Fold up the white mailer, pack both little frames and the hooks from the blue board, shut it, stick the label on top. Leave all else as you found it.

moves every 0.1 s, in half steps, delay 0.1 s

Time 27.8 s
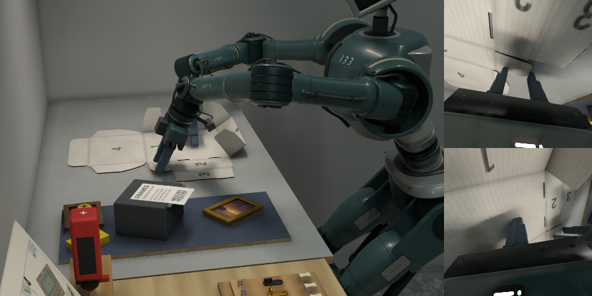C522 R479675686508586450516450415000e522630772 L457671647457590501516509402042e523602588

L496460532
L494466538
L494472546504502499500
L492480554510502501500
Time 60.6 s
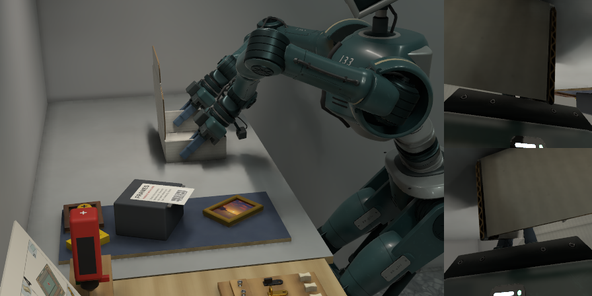C522 R464669717428568487516498401020e537621790 L471670662428569488517501401009e522590607

hold
hold
hold
R495504505504500501511
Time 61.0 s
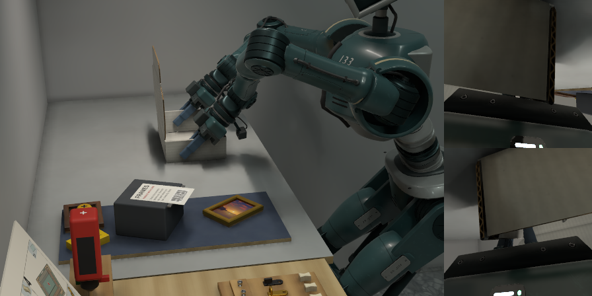C522 R464668717428568487516498401019e537621790 L471670662428569488517501401009e522590608

R498508499504498499500
R500514494504498493500
R498518493505500489500
R495518497505500487500
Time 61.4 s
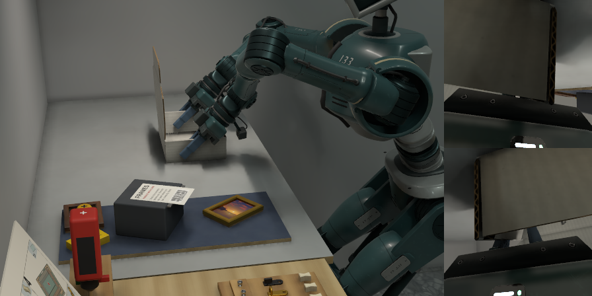C522 R464670716430570487518499402031e536621790 L471670662428569488517500401009e522590608

R494516498504500486500
hold
R498504501501500498470
R497502505496500499500
